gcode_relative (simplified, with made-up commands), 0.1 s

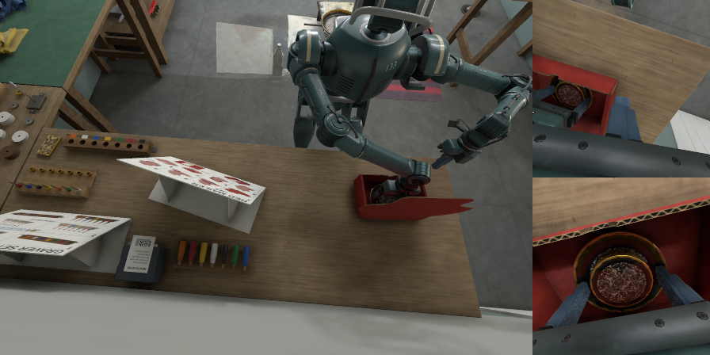R 483 141 25, 9 1 -100, -2 100 1, 97. L 381 286 127, 15 -16 -98, -1 99 -16, 0. Base. Camera 769 -345 906, -38 1 -93, -3 100 2

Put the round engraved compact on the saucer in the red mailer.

T1 G91 G1 X0.1 Y0.1 Z10.8 A0.0 B0.0 C0.0 S99.0
